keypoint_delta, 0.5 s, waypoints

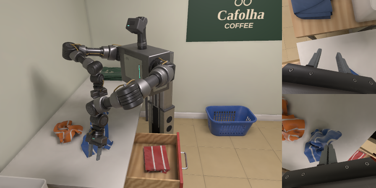R -328 715 1234, -2 100 -2, 81 3 59, 2. L -287 773 781, -20 92 -34, -87 0 50, 46. Base. Camera 1723, -2 46 89, 100 4 0

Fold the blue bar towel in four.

R497495511508500507501499502 L500500500 B500500500
